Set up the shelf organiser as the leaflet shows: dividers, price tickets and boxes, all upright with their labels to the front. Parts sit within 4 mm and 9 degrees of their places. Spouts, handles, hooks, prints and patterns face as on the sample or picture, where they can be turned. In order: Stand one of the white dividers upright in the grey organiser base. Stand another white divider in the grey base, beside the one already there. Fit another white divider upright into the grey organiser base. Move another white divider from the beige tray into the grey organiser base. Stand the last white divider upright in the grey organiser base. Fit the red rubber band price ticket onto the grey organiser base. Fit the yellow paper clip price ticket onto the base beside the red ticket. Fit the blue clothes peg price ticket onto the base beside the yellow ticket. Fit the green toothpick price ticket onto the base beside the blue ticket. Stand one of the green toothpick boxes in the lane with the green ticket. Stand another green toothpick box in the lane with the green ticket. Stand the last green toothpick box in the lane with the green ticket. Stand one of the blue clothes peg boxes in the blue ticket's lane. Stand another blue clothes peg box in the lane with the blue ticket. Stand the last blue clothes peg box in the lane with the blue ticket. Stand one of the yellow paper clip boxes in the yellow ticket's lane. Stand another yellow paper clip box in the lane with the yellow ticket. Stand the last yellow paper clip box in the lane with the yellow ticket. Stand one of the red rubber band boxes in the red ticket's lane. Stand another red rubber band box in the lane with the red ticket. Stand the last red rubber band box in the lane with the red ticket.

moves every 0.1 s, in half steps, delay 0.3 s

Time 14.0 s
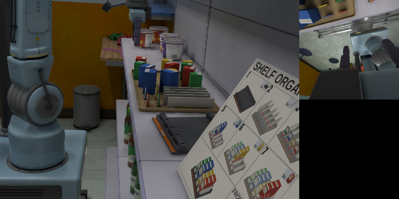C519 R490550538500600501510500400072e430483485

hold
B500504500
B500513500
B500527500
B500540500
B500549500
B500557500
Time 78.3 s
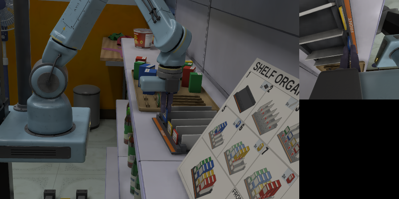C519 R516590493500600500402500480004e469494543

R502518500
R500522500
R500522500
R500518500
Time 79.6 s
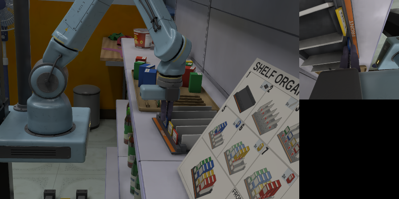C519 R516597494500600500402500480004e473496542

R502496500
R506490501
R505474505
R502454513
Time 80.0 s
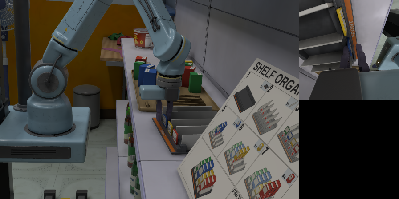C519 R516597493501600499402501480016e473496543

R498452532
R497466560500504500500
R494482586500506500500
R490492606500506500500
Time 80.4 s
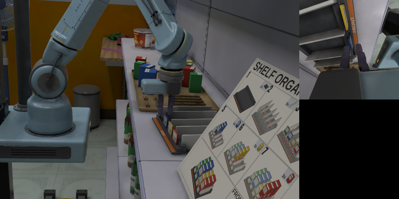C519 R517591495501600499402501480016e470494544

R491498614500506500500e454486540
R492502617500506500500
R491510612502506502500
R491524604502506500500
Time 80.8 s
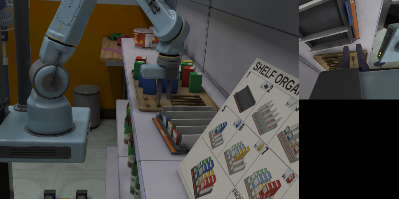C519 R516586512501600499401501484016e459490550

R494528586500506500500
R495518558500504500500
R498508530
hold
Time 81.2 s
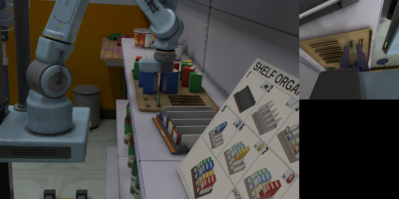C519 R514588536501600500401501489016e452488558

hold
hold
hold
hold
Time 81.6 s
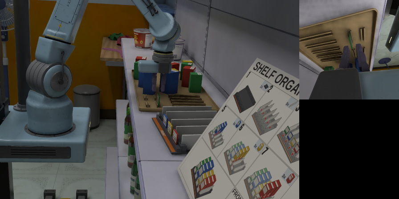C519 R513591545501600500400501490016e452489561

hold
hold
hold
hold
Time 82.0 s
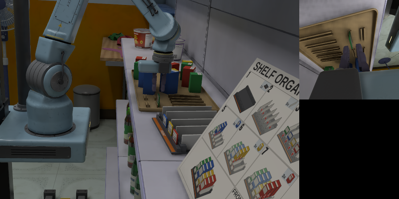C519 R513591545501600500400501490016e452489561

hold
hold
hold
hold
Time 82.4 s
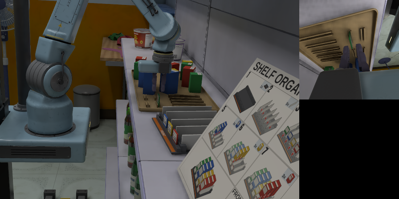C519 R513591545501600500400501490016e452489561

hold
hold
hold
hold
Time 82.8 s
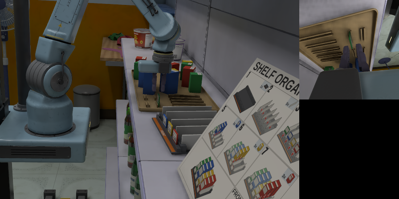C519 R513591545501600500400501490016e452489561

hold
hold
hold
R500512500
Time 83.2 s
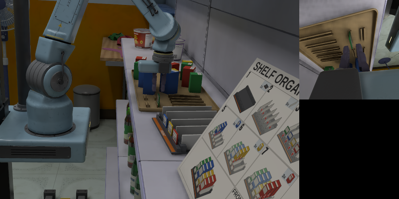C519 R513591545501600500400501490016e452489561

R500524500
R498530502
R496526499
R496516499
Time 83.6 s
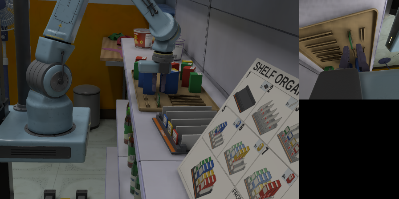C519 R513592545501600500400501490016e452489561

R498506500
hold
R500500500500500500484
hold
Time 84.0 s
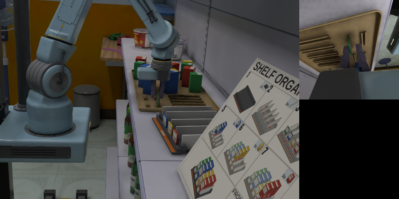C519 R513597545501600500400501490016e456491563

hold
hold
hold
hold
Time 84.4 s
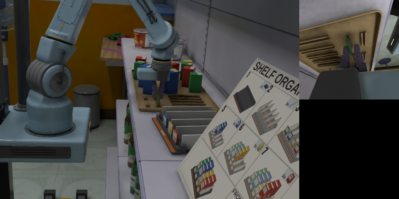C519 R513597545501600500400501490006e456491563

hold
hold
hold
hold
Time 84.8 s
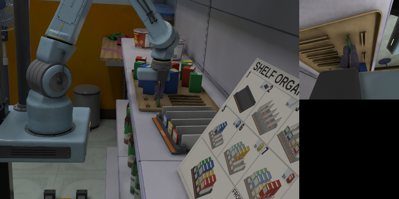C519 R513597545501600500400501490004e456491563

hold
hold
hold
hold
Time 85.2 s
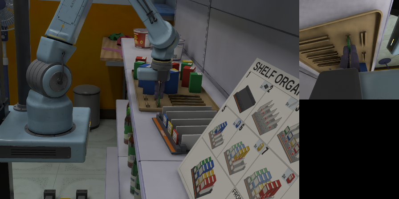C519 R513597545501600500400501490004e456491563

hold
R500484500
R500466498
R500442490
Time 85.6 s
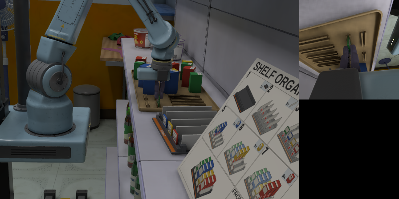C519 R513597545501600500400501490004e456491563

R500428478500498500500
R501434449500496500500
R503452421500494500500
R503476397500492502500
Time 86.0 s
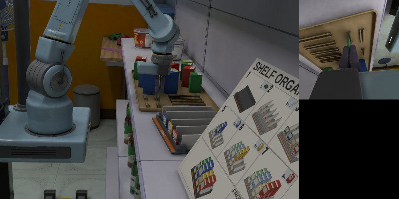C519 R513590544501600500400501490004e451488560

R503494389500492500500
R502504392500492500500
R501510407500492500500
R500528433
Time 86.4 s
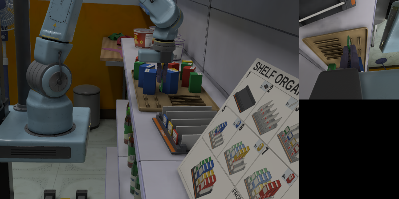C519 R513579528500600500401500486004e447486552

R501548462498498500500
R501550486
R501538496e531514508
R498520500
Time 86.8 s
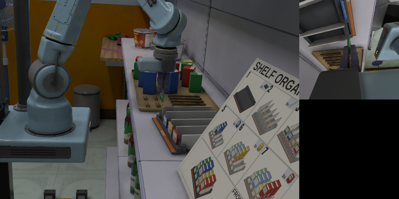C519 R513582508500600500402500481004e456489549

R500506502
hold
hold
hold
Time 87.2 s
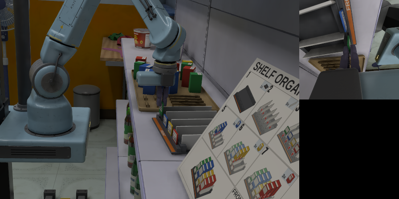C519 R513591506500600499402500480004e463492550

hold
hold
hold
hold
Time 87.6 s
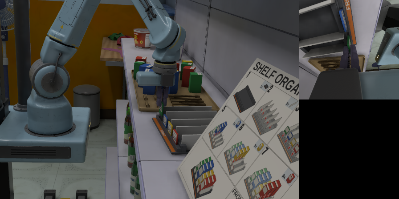C519 R513591506500600499402500480004e463491550

hold
hold
hold
hold
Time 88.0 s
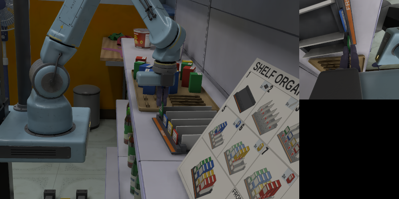C519 R513591506500600499402500480004e463491550

hold
hold
hold
hold
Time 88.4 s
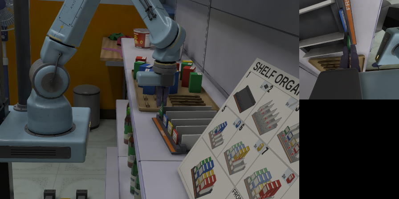C519 R513591506500600499402500480004e463491550

hold
hold
hold
hold
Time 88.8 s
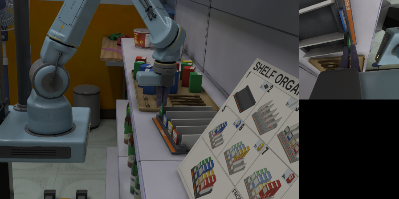C519 R513591506500600500402500480004e463491550

R502504500
R502512500
R502518500
R500522500
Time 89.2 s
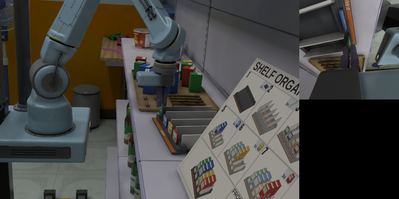C519 R513591506500600499402500480004e463491550

R500522500
R500520500
R500512500
hold
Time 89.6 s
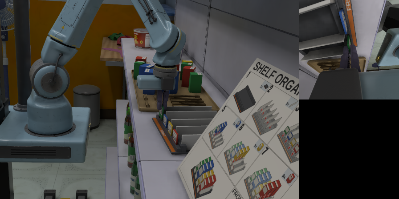C519 R514594506500600500402500480004e466493550

hold
hold
R500500500502500500510
hold
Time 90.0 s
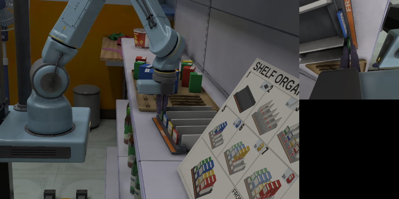C519 R514597506500600499402500480004e468494550

R500500500500500500500
R500500500
R502496500
R506488501
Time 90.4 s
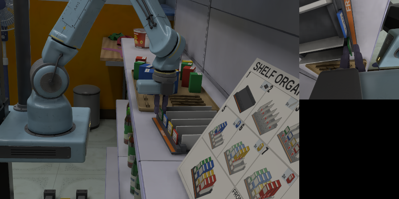C519 R514597506500600500402500480015e468494549

R506468503
R501442506
R490426521500504500500
R477426547500508500500
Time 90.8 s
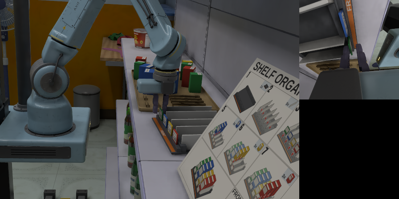C519 R514595506500600500402500480016e467493549

R468444575500510500526
R459470598500514500500e400472471
R457490610500516500500e410480461
R458496614500518500500
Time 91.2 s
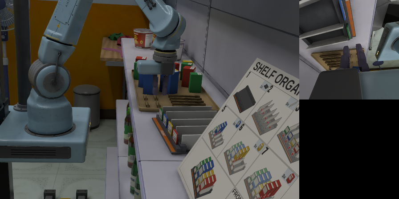C519 R512581512500600500401500483016e453488550

R463500621500518500500
R469500622500518500500
R473500623502518500500
R477500624502520502500
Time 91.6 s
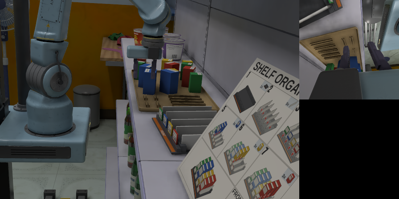C519 R503577535501600500400501494042e434483543

R481502623502520502500
R487502624500518500500
R493502625500518500500
R497502626502518500500
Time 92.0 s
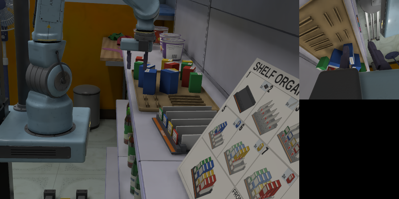C519 R497577561501600500400501508042e430483542

R502502629502518500500
R506500629502518500500
R510506628502518500500
R514518621500518500500e522530598
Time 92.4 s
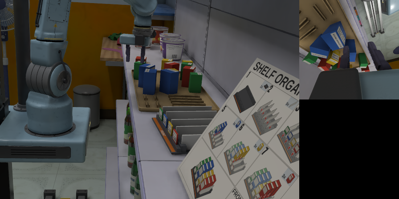C519 R495577588500600500402500521042e434484553

R515522603500516500500e518532589
R513516572502510500500
R511506541
R507502518502502500500
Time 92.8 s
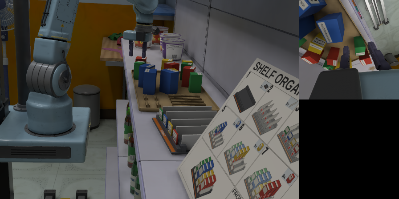C519 R496578614500600500406500534042e439489572

hold
hold
hold
hold
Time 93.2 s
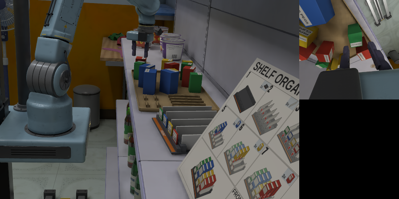C519 R498580625500600500408500539042e441492580

R500516498
R500530498
R500536500498502498500
R498534502
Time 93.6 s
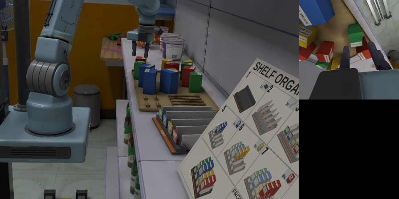C519 R498581625500600501408500539042e441492580

R498522502
hold
hold
R498498500500500500492
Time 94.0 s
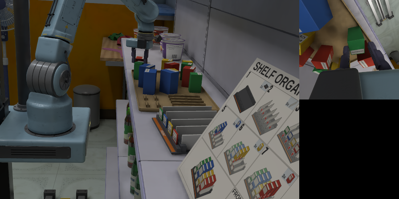C519 R498588625501600500408501540042e442494583

hold
R500500500
hold
hold
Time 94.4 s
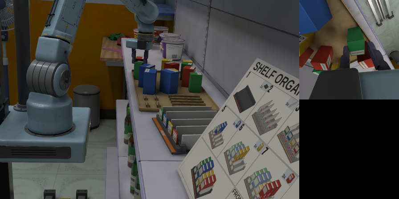C519 R498588625501600500408501540037e442494584

hold
R500486500
R502466498
R503438496500498500500
R508418489500492500500
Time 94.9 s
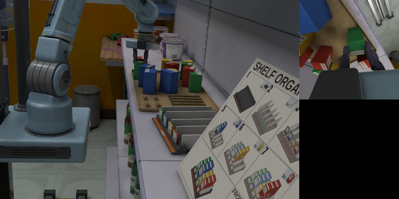C519 R498588625501600500408501540034e442494584

R520410467500478500500
R535416442500464500500
R550436416500450502500
R557462401500440502500
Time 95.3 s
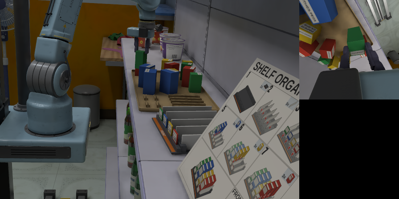C519 R499574623501600500406501535034e440491578

R560484395500436500500
R559496393500434500500
R555500392500434500500
R553502392498436500500
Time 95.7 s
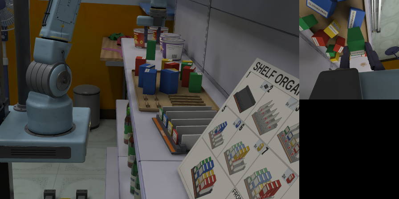C519 R510562605501600500400501497034e442488567

R550500387498434500500
R549500389500434500500
R547500389500434500500
R545502388500436500500
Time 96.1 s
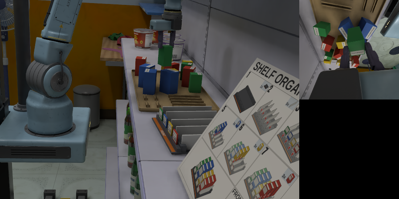C519 R522562581501600500413501451034e446487560

R541502388498434500500
R540502387498434500500
R538510387500434500500
R536526385500436500500
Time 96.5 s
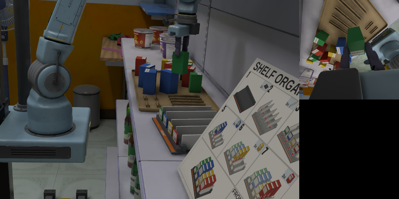C519 R532562556500600501446501416034e452488554

R533548390500438500500
R527562399500444500500
R520550424498458500500e543520478
R511530453498472498500e525512488
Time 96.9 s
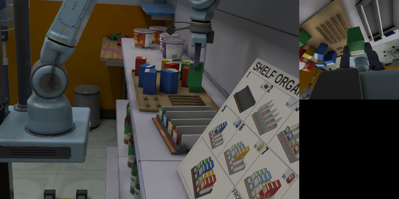C519 R540565532500600500492500400034e462491548

R504512480
hold
R502500502500500500500
hold
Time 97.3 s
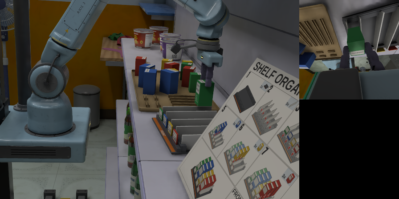C519 R543575517500600500520500402034e471495542

hold
R500520500
R500542500
R502550500502500500500
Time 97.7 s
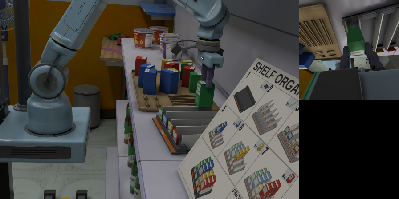C519 R544575517500600500520500402034e471495542

R504546501
R504534501
R502524500
hold
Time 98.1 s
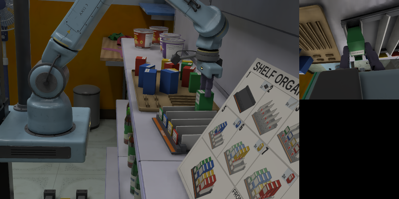C519 R544583517500600501520501402034e474497542

R500502500
hold
hold
hold
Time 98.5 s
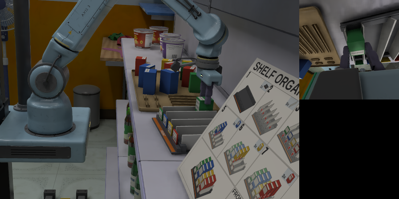C519 R544587517500600501520501402034e477498542

R500500500500500500507
hold
hold
hold
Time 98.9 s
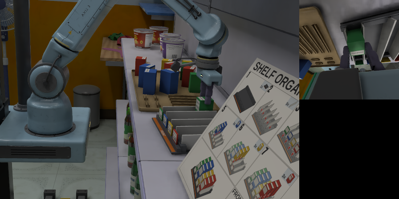C519 R544587517500600501520501402034e477498542

R500498500
R500488502
R500476508
R499462524
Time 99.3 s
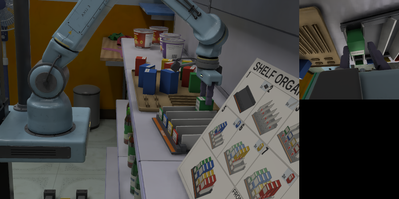C519 R544587517500600501520501402041e477498542

R501458547500502500500
R503472582500504500500
R506490611498508500500
R507500627498508500500
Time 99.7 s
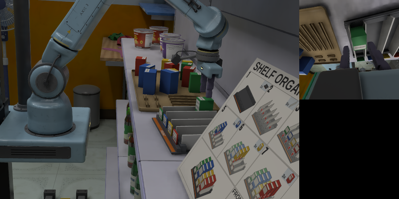C519 R544581521500600501519501402041e474497543

R505502633500508500500
R506506631500508502500
R505508633500508502500
R505508633500508500500
